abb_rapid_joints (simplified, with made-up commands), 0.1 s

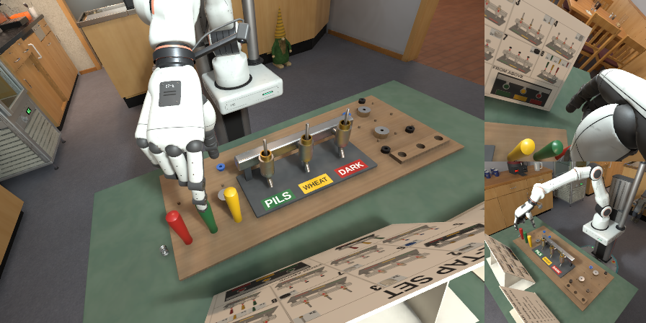R joints 23 19 89 -13 40 -6, 701 -258 199, 0 0 -100, 90 -43 0, 76, tips 21 -1 179, 21 132 179, 9 62 106, -14 57 94, -30 55 85. Torso joints 462. Base. Camera 1019 -261 518, -69 16 -70, 36 92 -14
MoveAbsJ [23.3,19.2,89.4,-12.8,39.8,-6.4], v10, fine, tool0;
g_MoveTo 76.2;
Set_thumb [21.0,-0.5,179.1];
Set_index [21.1,131.9,178.7];
Set_middle [8.5,62.0,105.5];
Set_ring [-14.0,57.1,93.9];
Set_little [-30.5,55.0,84.6];
Set_torso [462.2];
Set_base [0.0,0.0,0.0];

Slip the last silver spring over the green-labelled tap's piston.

MoveAbsJ [27.1,22.1,88.1,-1.7,38.6,-22.9], v500, fine, tool0;
g_MoveTo 72.9;
Set_thumb [21.0,1.0,176.7];
Set_index [21.0,124.0,178.3];
Set_middle [8.7,61.9,105.8];
Set_ring [-13.6,56.8,93.5];
Set_little [-30.0,55.1,84.3];
